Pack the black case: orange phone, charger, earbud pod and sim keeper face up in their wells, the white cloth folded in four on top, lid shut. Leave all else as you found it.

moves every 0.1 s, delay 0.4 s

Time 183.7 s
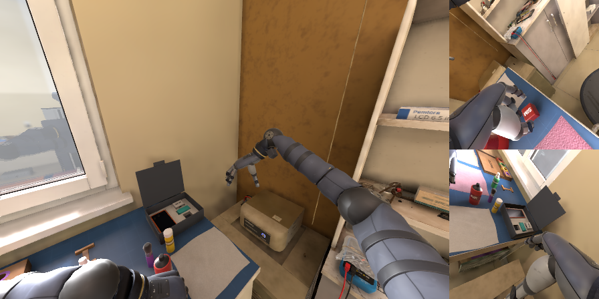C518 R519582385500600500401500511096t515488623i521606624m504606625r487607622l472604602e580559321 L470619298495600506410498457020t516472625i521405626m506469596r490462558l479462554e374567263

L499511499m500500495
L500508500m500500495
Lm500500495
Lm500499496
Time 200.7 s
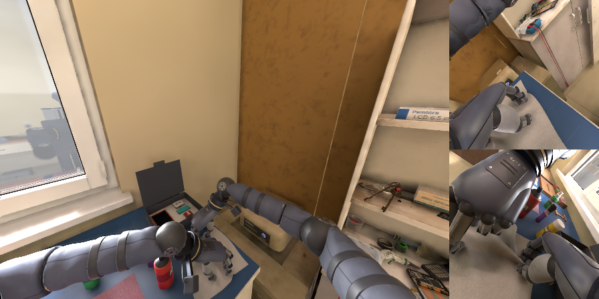C518 R480626356500600500412500453000t515540624i521554623m504550621r491532563l483527572e562582323 L493626327501600501412501453023t518455622i523418627m503416626r490462558l479462554e396575287

Rt498499501l501501497 Lm501510499
Rt498500501l501501497 Li500510499m501509498
Rl501502497 Li499510499m500510498
Rl501502497 Li499510499m500509498
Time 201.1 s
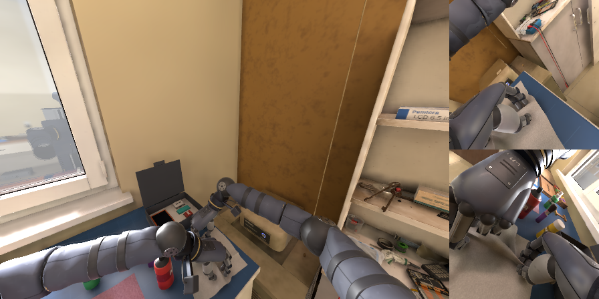C518 R480626356500600500412500453000t515539624i521552623m504550621r490536560l482529568e562582323 L493626327501600501412501453019t515459624i523423627m503428626r490462558l479462554e396575287

Rl500502497 Li499510499m500509498
Rt499499499l500501497 Li499511498m501509497
Rl500502497 Li499511498m501508497
Rl501502497 Li499511498
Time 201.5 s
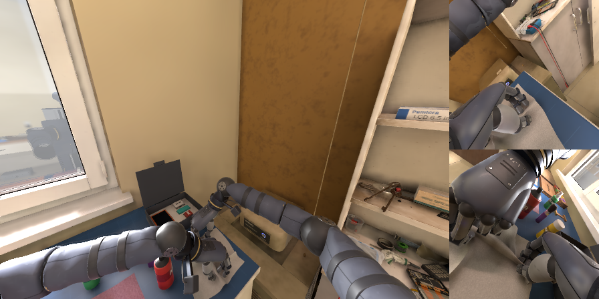C518 R480626356500600501412500453000t515539625i521552623m504550621r490538559l482530565e562582323 L493626327501600501412501453013t515460624i523427627m504438624r490462558l479462554e396575287

Rt499499499l501502497 Li499510498
Rt499500499l500502497 Li499510498
Rt499502500 Lt501500500i499510498
Rt499504500l500502497 Li499509498
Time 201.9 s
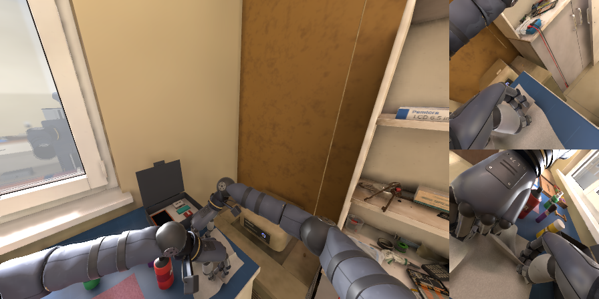C518 R480626356500600501412500453000t515539624i521552623m504550620r490538559l481532561e562582323 L493626326501600500412501453006t515461624i522431626m505449621r490462558l479462554e396575287

Rt499506500l500502498 Li499509497
Rl500502498 Lt500502500i500509497
Rt499505500l500502498
hold
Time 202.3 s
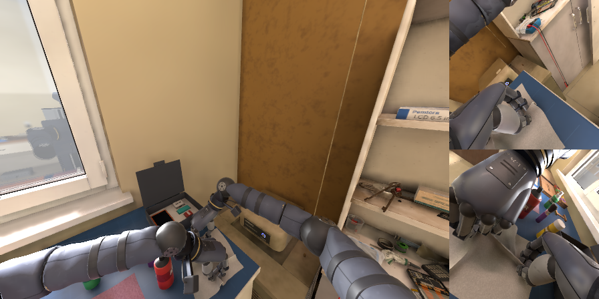C518 R480626356500600500412500453000t515539624i521551623m504549620r490538559l480534558e562582323 L493626326500600500412500453000t515460624i521443624m505449621r490462558l479462554e397575287

Lt500500501
Rt500503499 Lt500499501
Rt500501498 Lt500498501
Rt499495499 Li499505498
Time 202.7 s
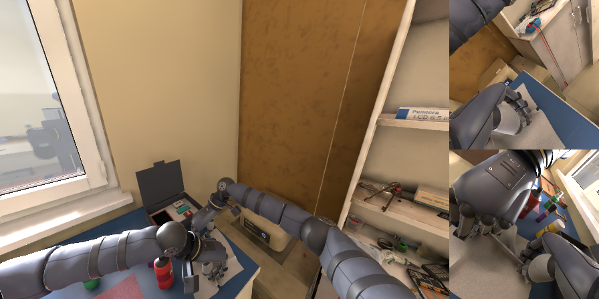C518 R480626356500600501412500453000t515540625i521553624m504550621r490538559l479537555e562582323 L493626327500600500412500453000t515461624i521447623m505450621r490462558l479462554e397574287

Rt499493499 Lt500498500
Rt500495499
Rt500497500 Lt500499499
Rt500500501 Lt500501499
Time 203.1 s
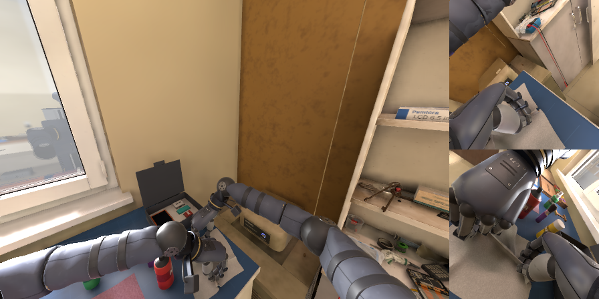C518 R480626356500600501412500453000t515540625i521552623m504550621r490538559l479537555e562582323 L493626326500600500412500453000t515461625i522448623m505449621r490462558l479462554e397574287

Rt500505502 Lt499503499
Lt500502498
Lt500501499
Lt500498500
